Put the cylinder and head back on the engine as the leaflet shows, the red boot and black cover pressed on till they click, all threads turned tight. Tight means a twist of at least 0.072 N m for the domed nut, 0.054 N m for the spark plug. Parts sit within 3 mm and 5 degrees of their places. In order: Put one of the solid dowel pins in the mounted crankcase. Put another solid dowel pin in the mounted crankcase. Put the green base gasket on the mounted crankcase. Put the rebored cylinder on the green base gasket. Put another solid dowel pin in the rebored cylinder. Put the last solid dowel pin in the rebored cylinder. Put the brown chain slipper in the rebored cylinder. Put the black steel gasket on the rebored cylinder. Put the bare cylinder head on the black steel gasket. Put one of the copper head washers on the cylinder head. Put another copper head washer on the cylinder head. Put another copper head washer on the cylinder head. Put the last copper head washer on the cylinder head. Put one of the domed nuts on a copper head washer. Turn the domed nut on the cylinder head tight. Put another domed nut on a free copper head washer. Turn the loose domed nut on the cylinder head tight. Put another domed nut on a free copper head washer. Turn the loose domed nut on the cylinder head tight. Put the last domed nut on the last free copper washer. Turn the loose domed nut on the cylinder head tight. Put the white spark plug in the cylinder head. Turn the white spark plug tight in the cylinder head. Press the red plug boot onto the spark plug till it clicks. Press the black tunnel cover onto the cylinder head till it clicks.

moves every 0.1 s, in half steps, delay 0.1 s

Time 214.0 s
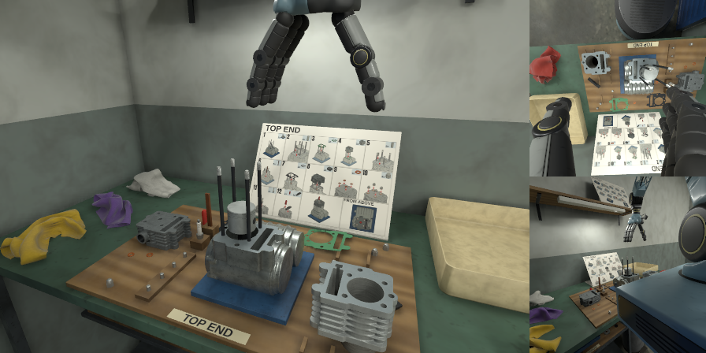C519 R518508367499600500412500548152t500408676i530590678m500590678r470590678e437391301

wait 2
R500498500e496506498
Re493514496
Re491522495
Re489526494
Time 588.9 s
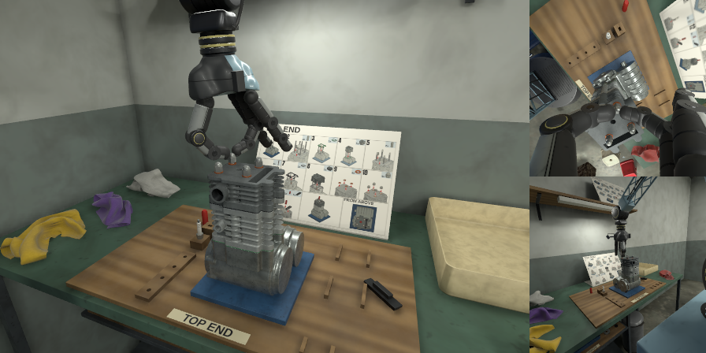C519 R484537384507600503590492543005t500484658i530602674m500513660r470608670e432416289

R499502497500586500500
R499502497500588500500
R496502498500588500500
R496502498500588500500
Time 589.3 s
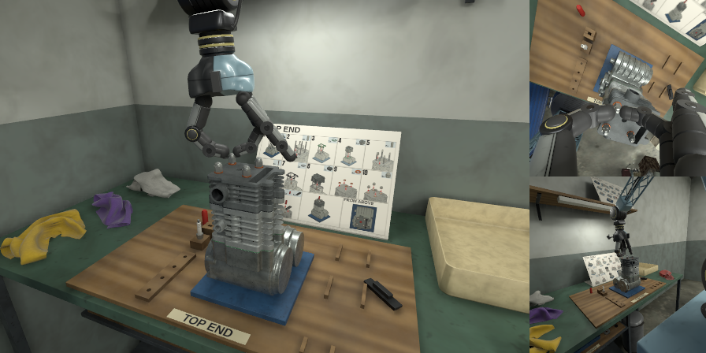C519 R484537384508600499598491483005t500484658i530602674m500513661r470608670e430417293

R496502498502590501500e500504516
R496502498500590500500
R496502498499592502500
R496502498499592502500
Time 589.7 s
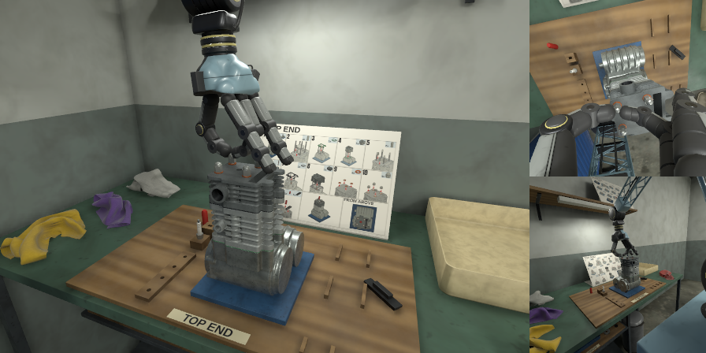C519 R484537384506600494569492428005t500484658i530602674m500513660r470608670e430417297

R496502498502594501500
R496502498500594500500
R496502498500592500500e500504512
R497502501499592502500
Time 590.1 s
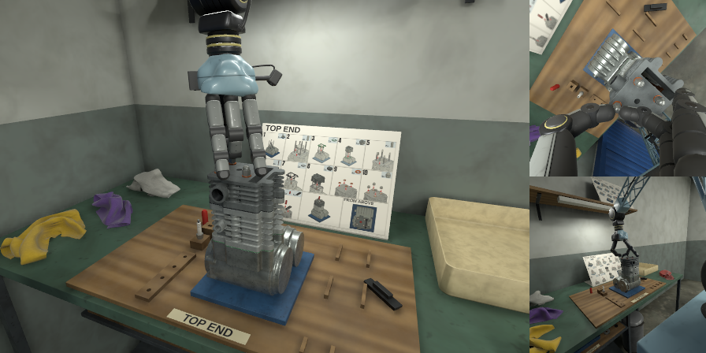C519 R484537384501600492509492401006t500484658i530602674m500512660r470608670e429418300

R498502499500582500500t500504498i500504498m500493496
R497502501500552500500t500501499i500501499m500498499
Rt500499500i500499500m500501500
R498502499499496502500i500499501
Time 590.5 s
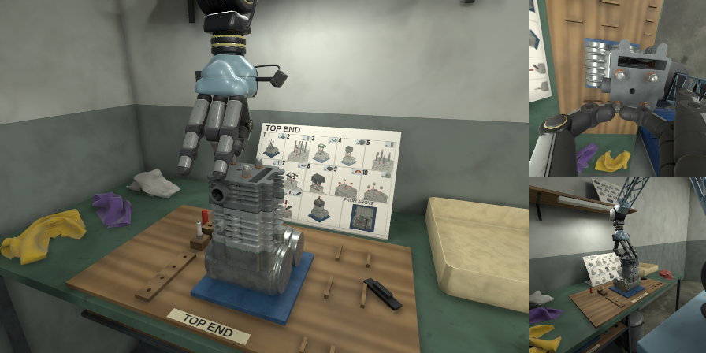C519 R483537384498600493462492408006t500483658i530603673m500512660r470608670e429418301

R498502499499478502500t500499500i500496502m500502500
R500500500500448500500t500498500
R500500500500422500500t500497500i500503498m500505501r500503498
R498500499500408500500t500498500i500511493r500506496e508498486
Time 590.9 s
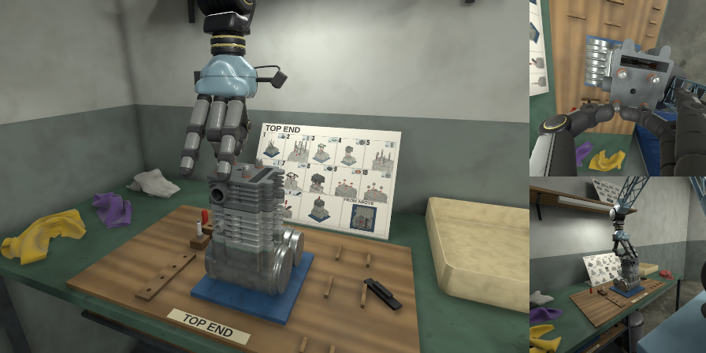C519 R483537384499600492486492401009t500482658i530599675m500514660r470608670e429418300

R500500500500406500500i500516490m500503500r500508494
R501500498500408500500i500515489r500510492
R499500502500408500500i500512491r500509493
R499500502501408498500i500505495r500509493
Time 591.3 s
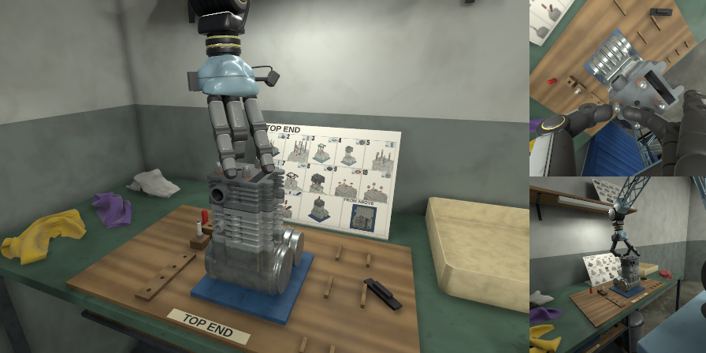C519 R483537384504600493549492413013t500480658i530616665m500517660r470615665e430418297

R500498500501408498500i500505496r500508493
R499498497498410499500t500501500i500506495e505496478
R498500499498412499500
R501502498500412500500i500503497
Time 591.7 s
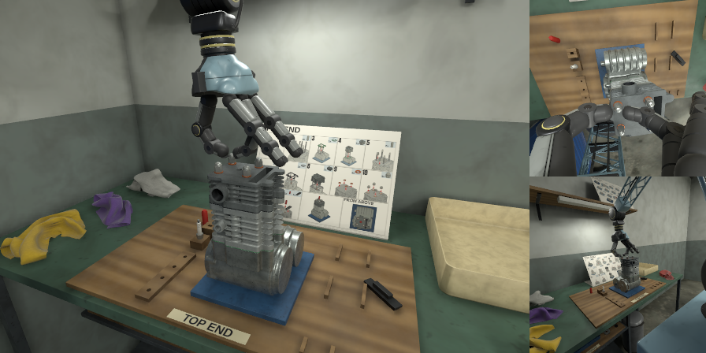C519 R483537384508600496592491461013t500480658i530623659m500517660r470624658e431417294

R500500500500412500500
R500498500500412500500
R502500501500412500500i500503497e514502478
R501500498500414500500i500504496
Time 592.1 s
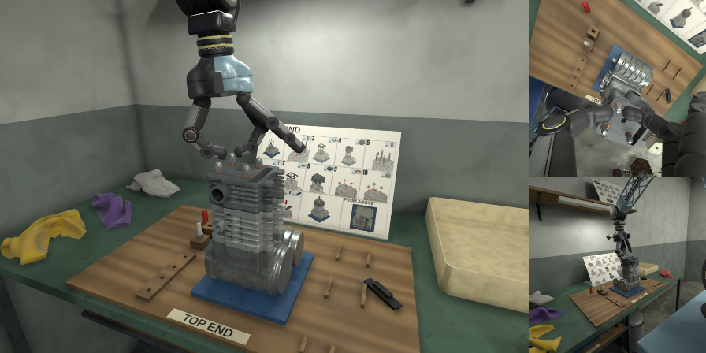C519 R483537384508600502597492523013t500481658i530622660m500517660r470624657e432416290

R501500498500416500500
R500500500500414500500
R500500500500412500500i500503497e528506479
R501500498498412499500
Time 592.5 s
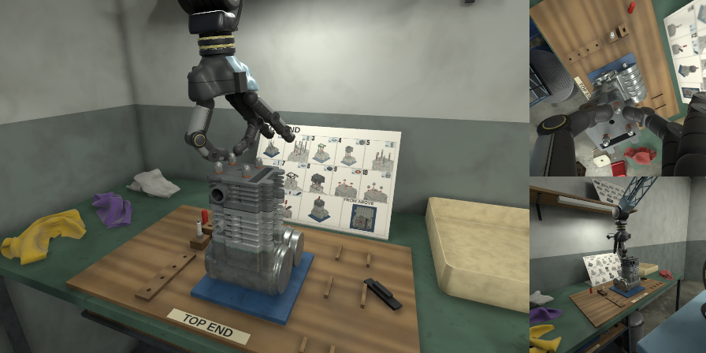C519 R483537384506600506566492575013t500481658i530622660m500517660r470624657e436417286

R501498498498412499500
R502502496500412500500t500499500
R504504497499410502500t500498501i500503497e548518474
R501502498500408500500
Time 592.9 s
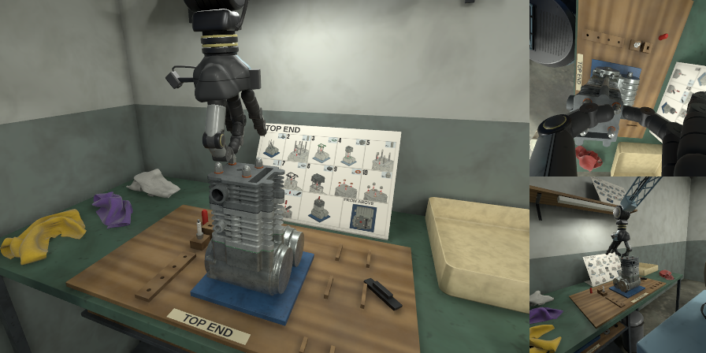C519 R483537384501600508509492599012t500482658i530621660m500517660r470624657e443420281

R502500501500408500500t500499500
R500500500500408500500i500503497e560528478
R500500500500408500500
R503502499500408500500i500503497
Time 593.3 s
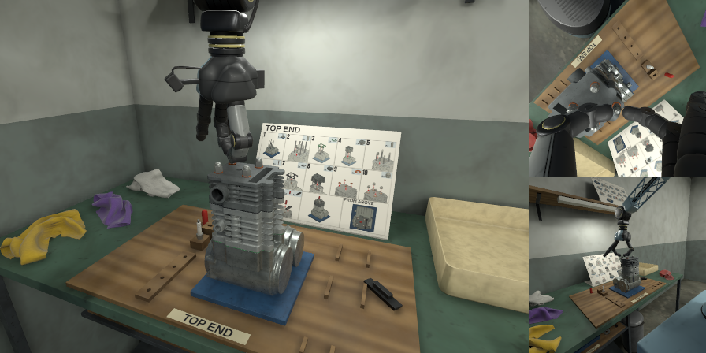C519 R483537384496600507446492584013t500481658i530619662m500517660r470624657e455425277

R500500500498408499500i500503497
R500500500498408499500i500503497e566542488
R500500500498408499500i500507494
R503502499500408500500
